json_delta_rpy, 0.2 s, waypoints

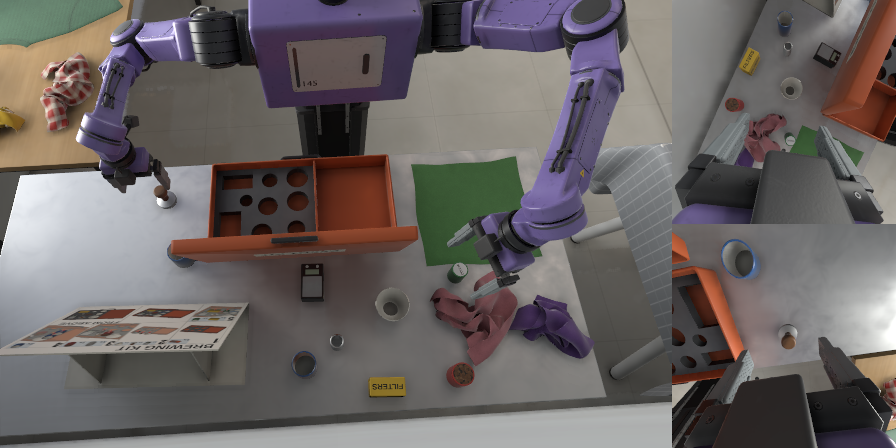R 261 -474 163, 0 0 -100, 0 -100 0, 94. L 576 206 317, 9 -39 -92, -97 -23 1, 94. Base. Camera 817 -49 1111, -40 2 -92, 8 100 -1

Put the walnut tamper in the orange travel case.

{"right": {"position": {"x": -23.9, "y": -2.3, "z": -26.1}, "rotation": {"roll": -0.1, "pitch": 0.1, "yaw": 0.0}}, "left": {"position": {"x": 4.7, "y": -14.4, "z": -57.3}, "rotation": {"roll": -2.5, "pitch": -0.7, "yaw": -6.5}}, "base": {"forward": 0.1, "left": 0.0, "turn_left": 0.0}}
